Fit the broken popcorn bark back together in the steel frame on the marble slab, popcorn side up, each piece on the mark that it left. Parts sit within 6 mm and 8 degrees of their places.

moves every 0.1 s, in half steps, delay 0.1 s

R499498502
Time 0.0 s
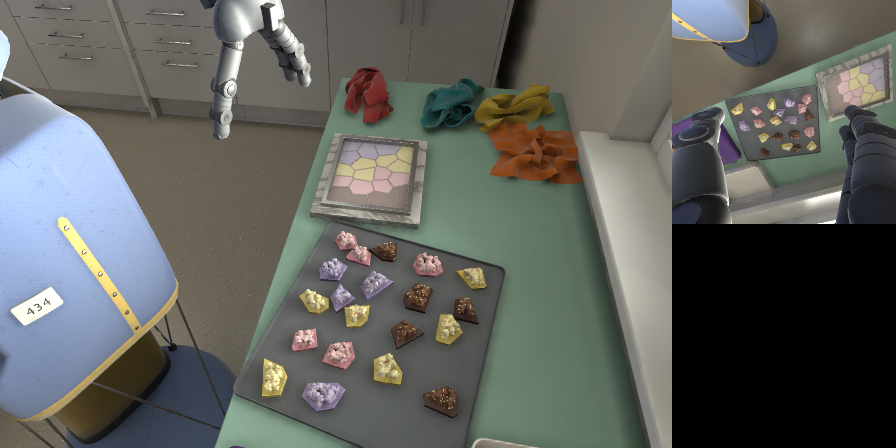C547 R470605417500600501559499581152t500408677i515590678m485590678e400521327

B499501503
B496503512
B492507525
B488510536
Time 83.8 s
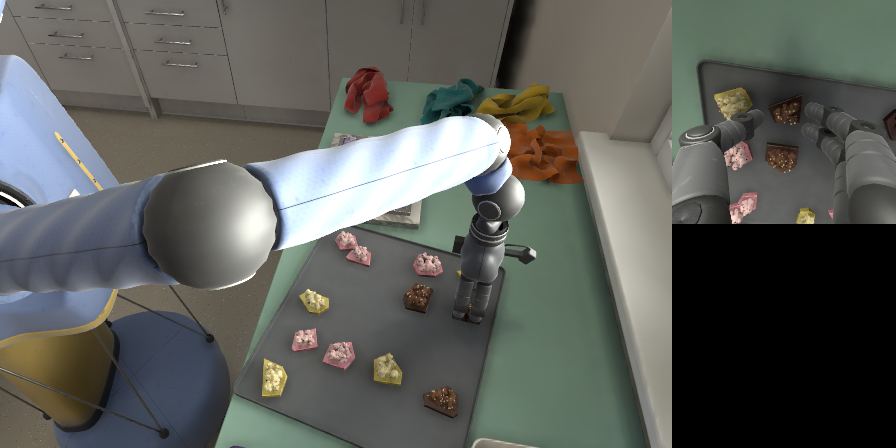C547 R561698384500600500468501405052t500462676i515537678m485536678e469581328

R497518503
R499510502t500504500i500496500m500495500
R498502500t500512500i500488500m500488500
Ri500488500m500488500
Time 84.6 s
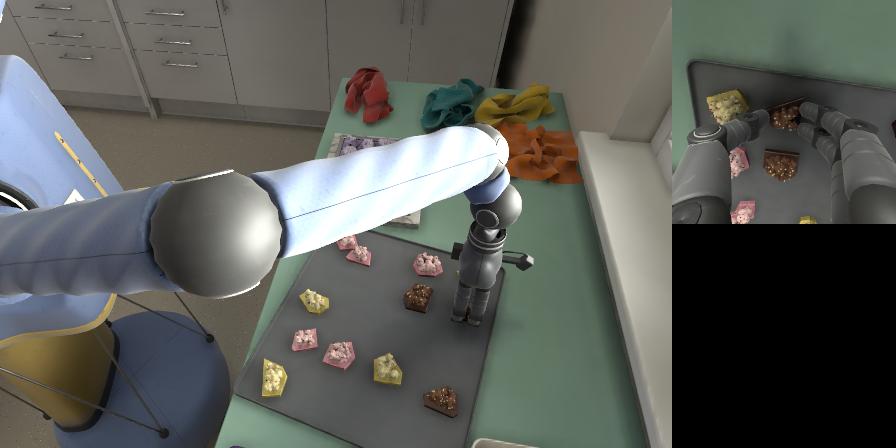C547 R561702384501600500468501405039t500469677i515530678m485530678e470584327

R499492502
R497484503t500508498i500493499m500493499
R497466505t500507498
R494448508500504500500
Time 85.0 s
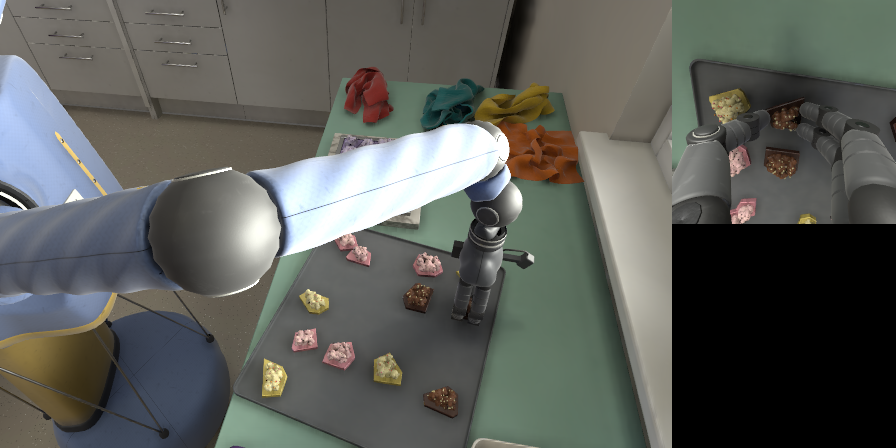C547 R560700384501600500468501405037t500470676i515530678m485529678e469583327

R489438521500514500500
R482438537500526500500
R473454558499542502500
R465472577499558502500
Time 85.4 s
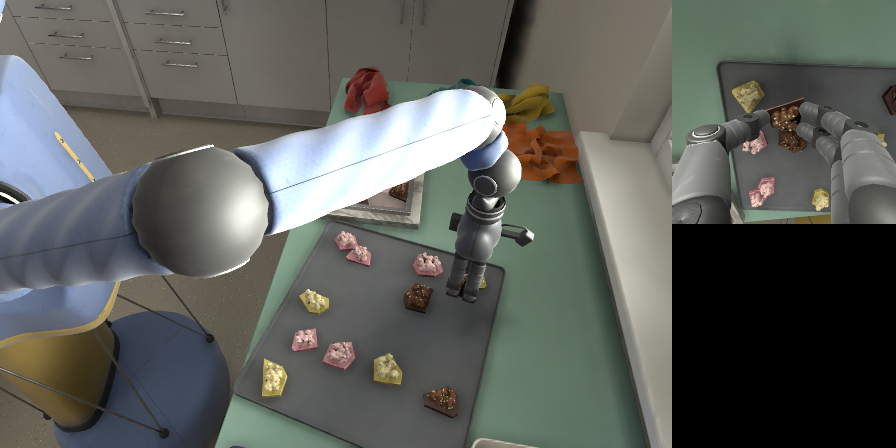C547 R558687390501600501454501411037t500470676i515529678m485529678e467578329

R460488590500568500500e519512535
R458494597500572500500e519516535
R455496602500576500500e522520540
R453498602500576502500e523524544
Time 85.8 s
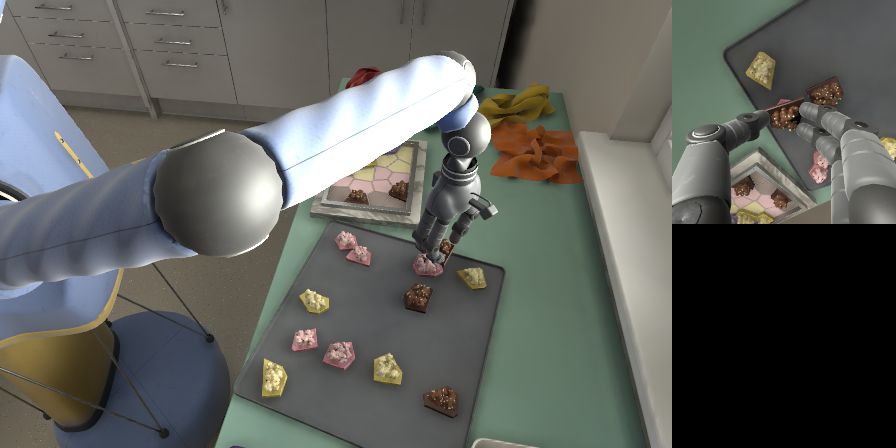C547 R550685410501600500416501446037t500470676i515529678m485529678e470579335

R454498604500578502500e524526548
R453498602500578500500e523524550
R455498600500574500500e521524552
R456498595500572500500e511504561
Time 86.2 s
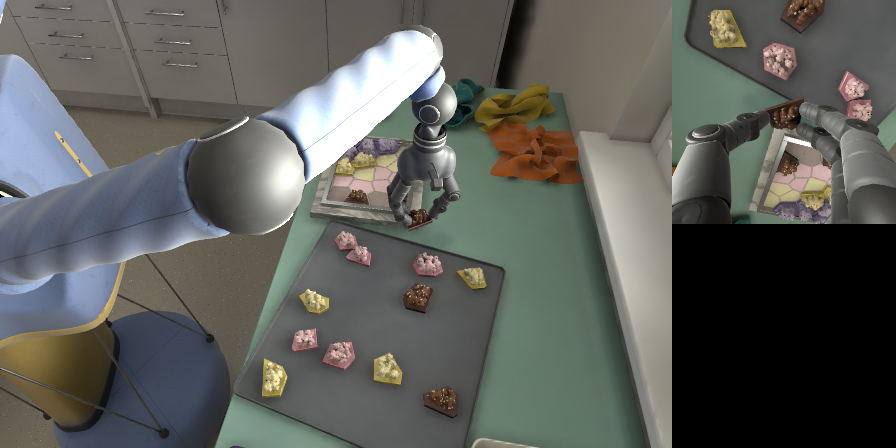C547 R540685433500600500400500503037t500470676i515529678m485528678e474583346

R460498588502566500500e501484564
R465498577502556501500e496476559
R473504558500546502500e492474551
R482512535500528500500e493480537
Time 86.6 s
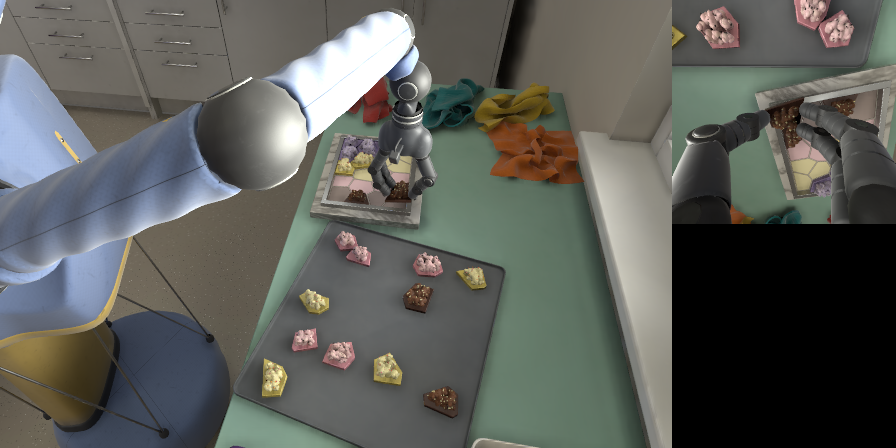C547 R533686451500600500412500548037t500470676i515529678m485529678e475580359

R490520519502516500500e493486522
R496520507e497494511
R497518503e502502508
R499510502500500500500
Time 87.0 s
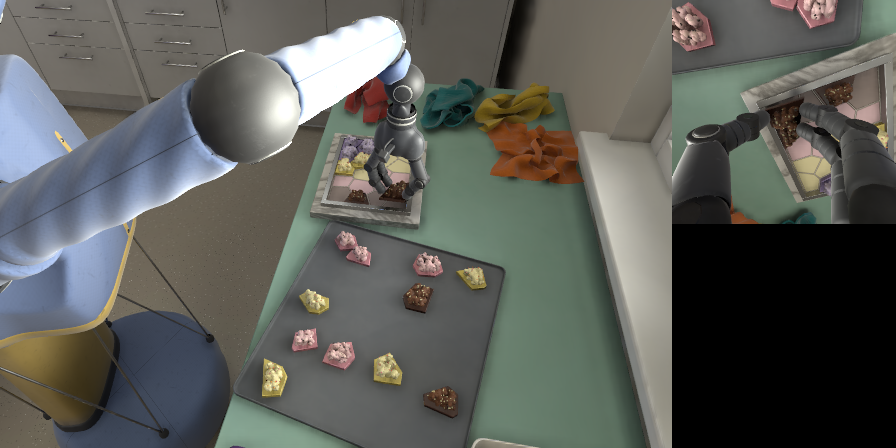C547 R531690455500600500418500558037t500470676i515529678m485528678e473575365

R499504502
hold
hold
hold
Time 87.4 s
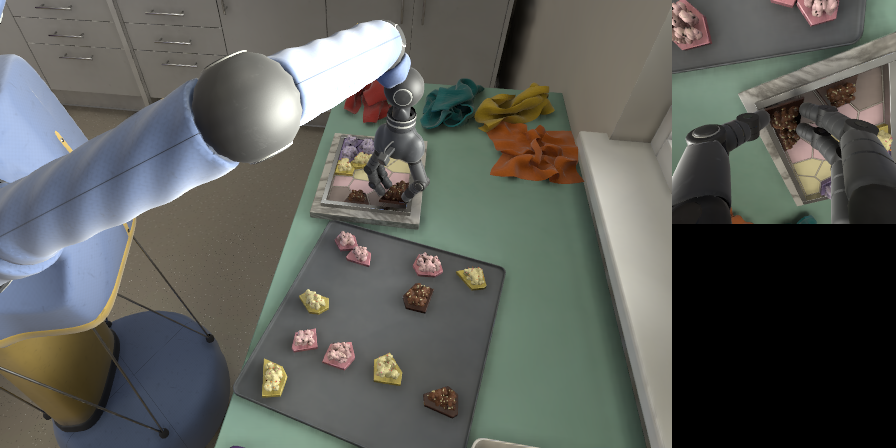C547 R531692455500600500418500558037t500470676i515529678m485528678e473576366

R496504501500496502500
R496510501501492504500
R498514500
R499516502
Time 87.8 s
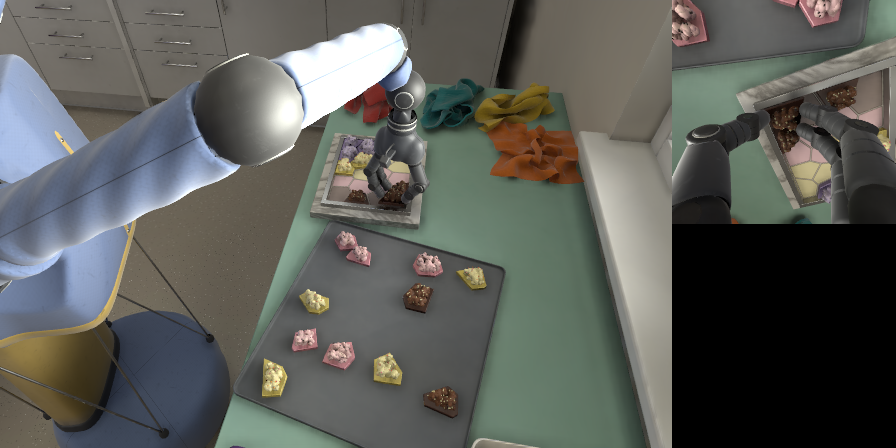C547 R531694455498600501416498555037t500470676i515529678m485528678e474577366

R499514502
R498510500498500500500t500505499i500495499m500495499
Rt500502500i500498500m500499500
R498496500t500499500i500501500m500503500
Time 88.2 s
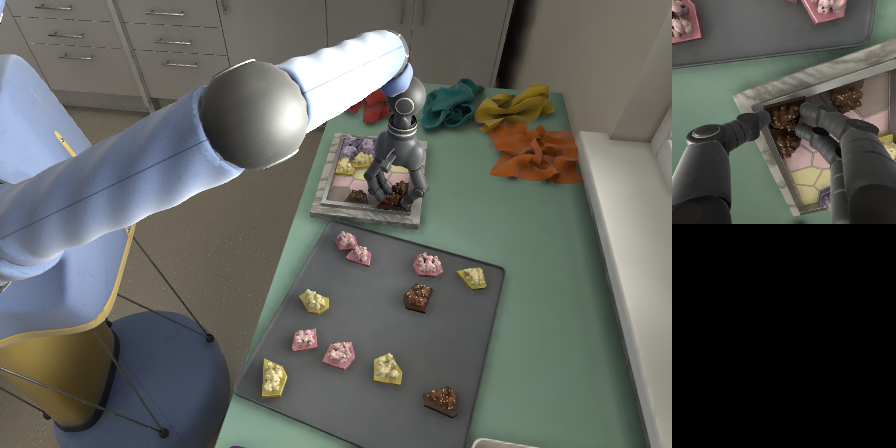C547 R531697455497600500416498555036t500470676i515530678m485527678e475578366

R498490500t500498500i500502500m500504500
R498482500t500498500
R498470499
R499460494500504500500t500496500i500503500m500504500
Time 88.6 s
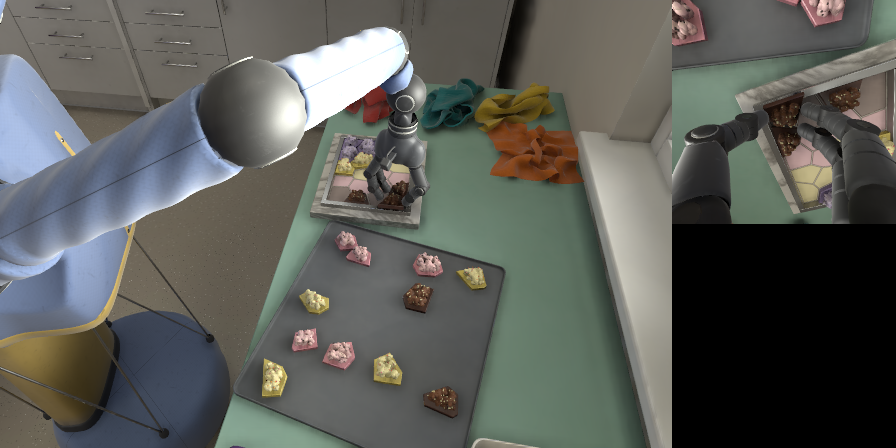C547 R531694455498600500416498555041t500468676i515532678m485530678e474578366

R499468480500514500500t500494500i500506500m500507500
R501482461500524500500
R505492437498538499500e497504447
R506494416498552499500e497508429
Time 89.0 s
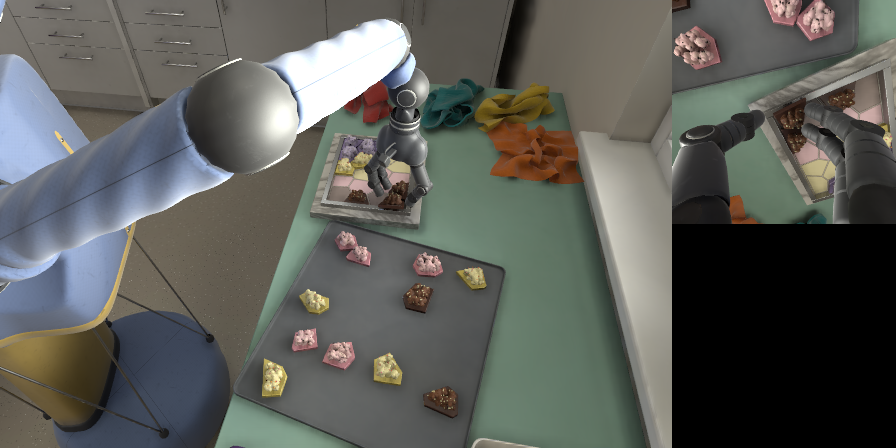C547 R531689448498600500425498566052t500462676i515537679m485537678e473575361

R506496398498562500500e494514411
R508498381498570500500e480498410
R511498376498574499500e474494410
R509494376498576499500e479510406
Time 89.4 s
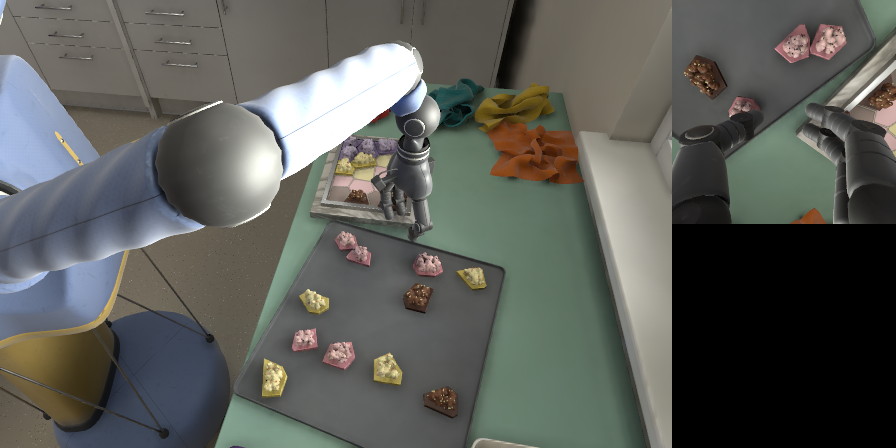C547 R533689423499600500466499594053t500462676i515538679m485537678e470575342

R511496376498576500500e480522404
R511498376498574500500e476520411
R510498374498574499500e467500424
R509496376498574499500e464498429
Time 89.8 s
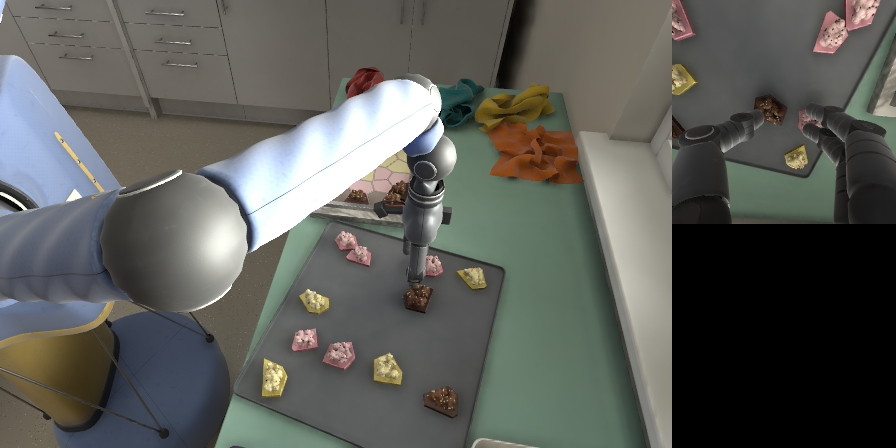C547 R535689395499600501523500597053t500462676i515538679m485537678e463578320

R509494376498576500500e469516423
R510498374498576500500e471528423
R511498378498574499500e470528429
R510496380498572499500e471530433
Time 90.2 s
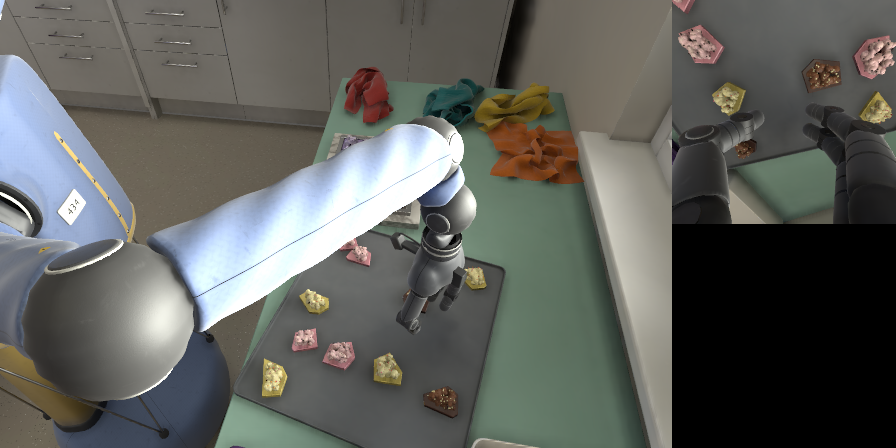C547 R537689367499600501573500568053t500462676i515538679m485537678e455580302

R508498391498566499500e474528443
R506506406498556500500e476512461
R506514431498542500500e483498480
R504520456498528499500e493504487
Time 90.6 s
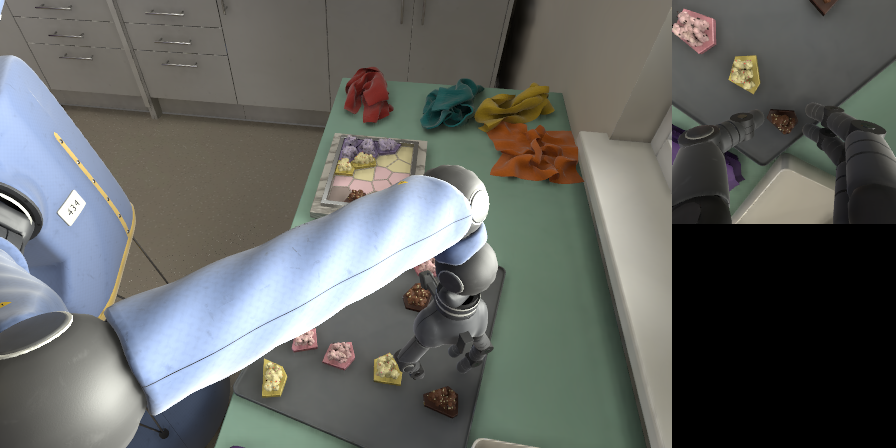C547 R539690343500600501596500527053t500462676i515538679m485537678e447584289

R500524475498516499500e500514490
R500522490500506500500
R498512499500502500500
R496504501
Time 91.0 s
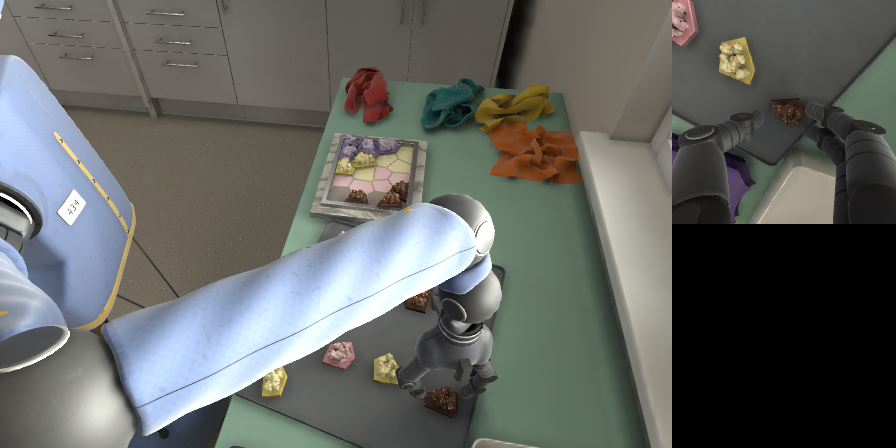C547 R540696338499600501599500516053t500462676i515538679m485537678e446585287

hold
R499498502
hold
hold
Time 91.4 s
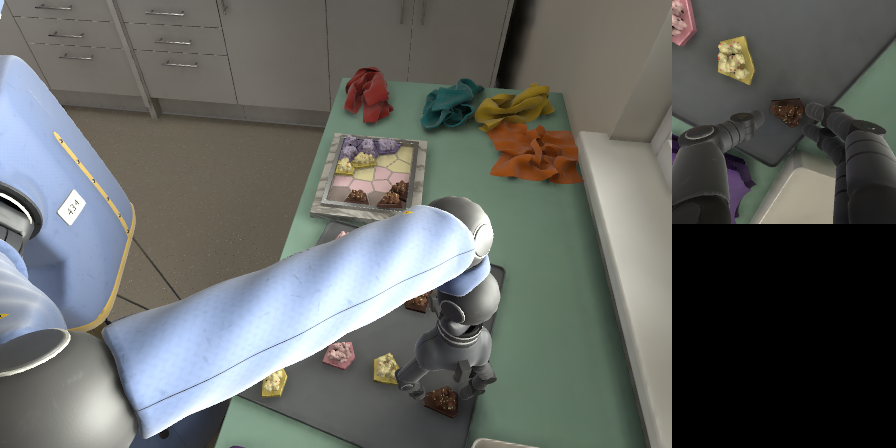C547 R539696338500600500599500516053t500462676i515538679m485537678e446586286

hold
hold
hold
R499496502
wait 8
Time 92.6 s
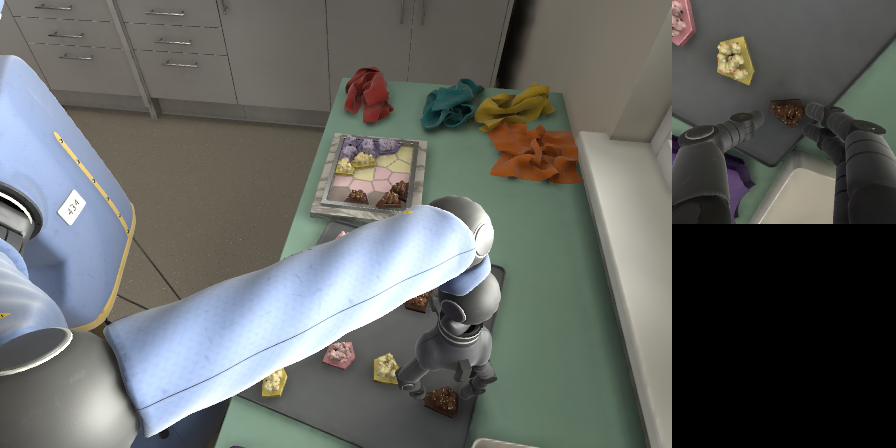C547 R540696338500600500599500516053t500462676i515538679m485537678e446586287

hold
hold
hold
hold
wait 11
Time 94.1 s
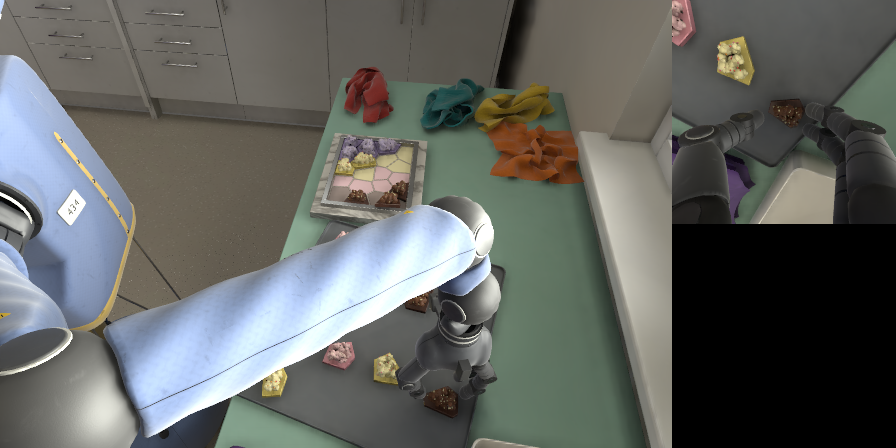C547 R540696338500600500599500516053t500462676i515538679m485537678e446586287

hold
hold
hold
hold
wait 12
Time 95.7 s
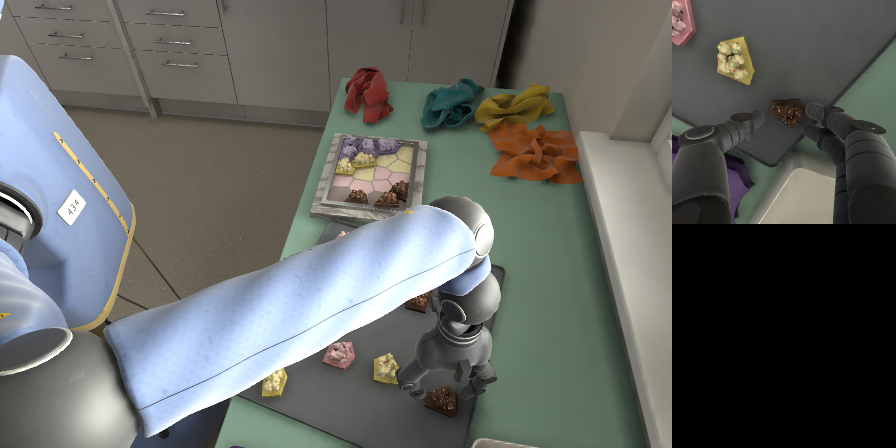C547 R540696338500600500599500516053t500462676i515538679m485537678e446586287

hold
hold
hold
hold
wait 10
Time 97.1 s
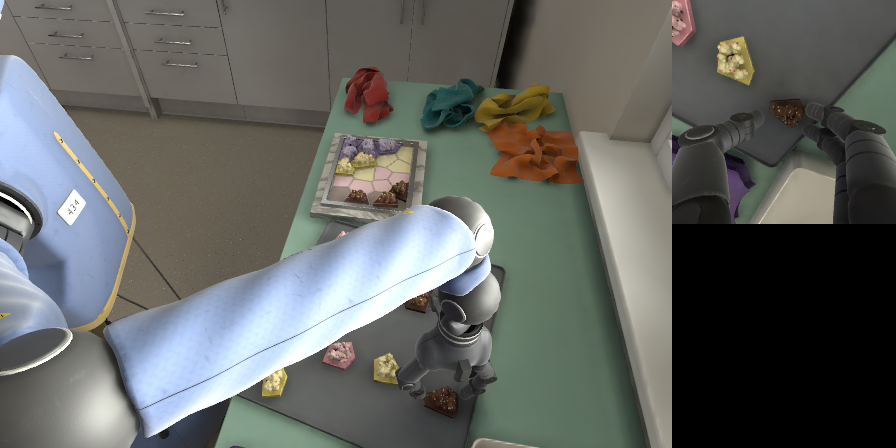C547 R540696338500600500599500516053t500462676i515538679m485537678e446586287

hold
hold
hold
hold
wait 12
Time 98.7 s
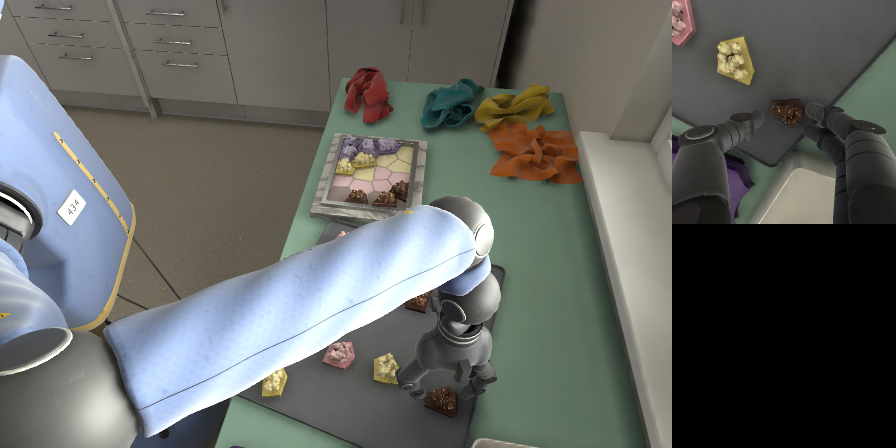C547 R540696338500600500599500516053t500462676i515538679m485537678e446586287

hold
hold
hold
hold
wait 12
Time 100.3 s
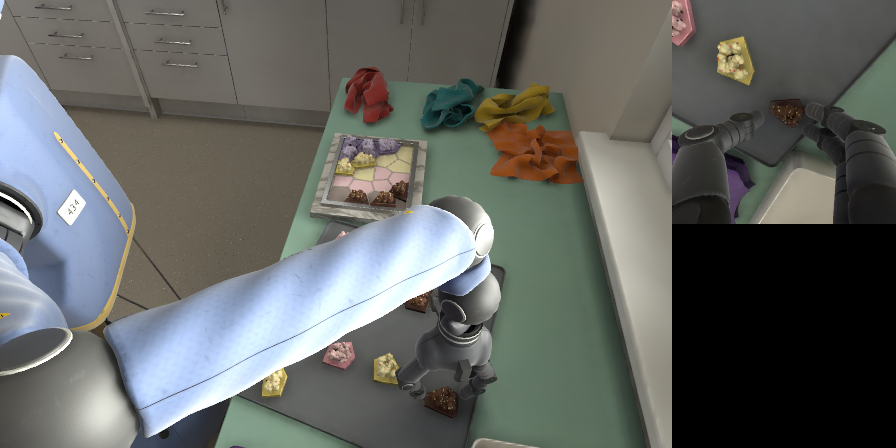C547 R540696338500600500599500516053t500462676i515538679m485537678e446586287

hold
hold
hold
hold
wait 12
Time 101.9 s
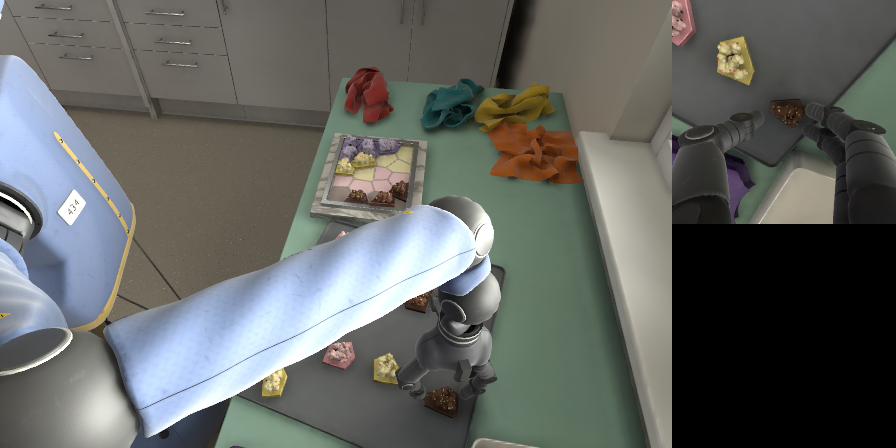C547 R540696338500600500599500516053t500462676i515538679m485537678e446586287

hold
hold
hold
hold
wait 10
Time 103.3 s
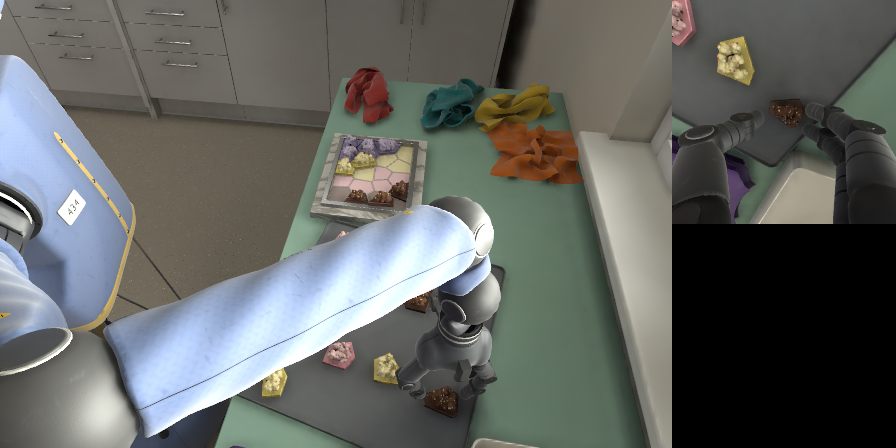C547 R540696338500600500599500516053t500462676i515538679m485537678e446586287

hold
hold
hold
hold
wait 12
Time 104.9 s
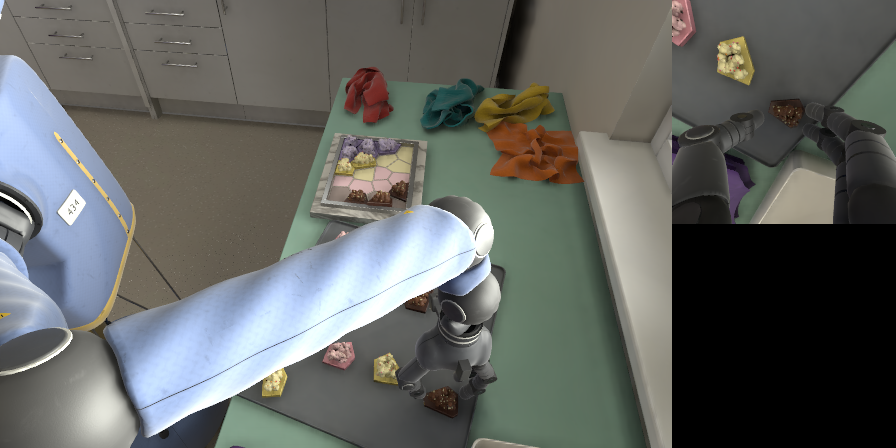C547 R540696338500600500599500516053t500462676i515538679m485537678e446586287

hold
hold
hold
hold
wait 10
